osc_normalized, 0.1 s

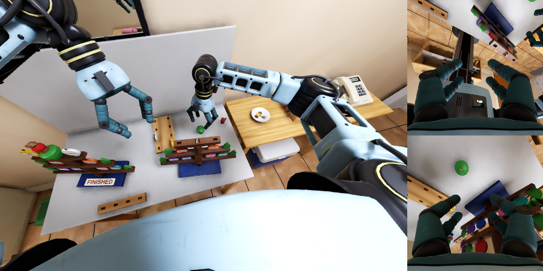R 455 -92 188, -9 8 -99, -75 -66 2, 50, tips 18 -33 131, 19 33 131, -19 33 131, -19 -33 131. L 343 98 390, -37 -20 -91, 48 -88 0, 43, tips 19 29 131, 19 -30 131, -19 -30 131, -19 29 131. Base. Head -14 60. Camera 119 -16 660, 48 -12 -87, -24 -97 0

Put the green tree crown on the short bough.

[0.071, -0.004, -0.126, -0.006, -0.021, 0.199, 0.09, 0.000, 0.000, 0.000, 0.000, 0.000, 0.000, 0.000, 0.000, 0.000, 0.000, 0.000, 0.000, 0.000, 0.000, 0.000, 0.000, 0.000, 0.000, 0.23, 0.000, 0.000, 0.000, 0.000, 0.000, 0.000, 0.000, 0.000, 0.000, 0.000, 0.000, 0.000, 0.000, 0.000, 0.000, 0.000, 0.000]
